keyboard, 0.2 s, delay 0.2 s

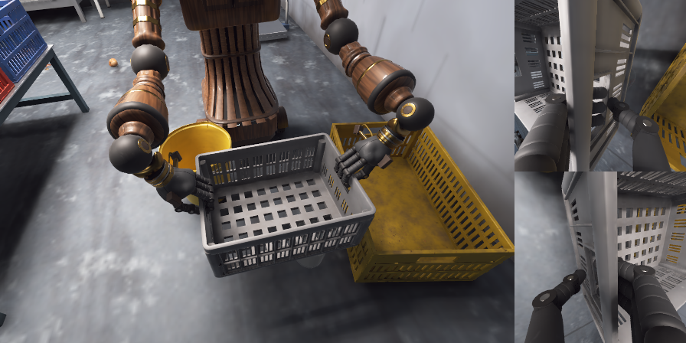R -159 546 385, 44 89 10, 87 -45 19, 14, tips 0 -31 147, 23 1 136, 0 1 136, -23 1 136. L 216 560 467, -56 81 -13, 80 58 18, 1, tips 0 19 147, 23 0 135, 0 0 135, -23 0 135. Camera 915, -3 74 67, 100 5 0

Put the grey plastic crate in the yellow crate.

R> f2 s1 k1 j3 z29 thumb 0 1 0 index 0 6 2 middle 0 6 2 ring 0 6 2 L> x1
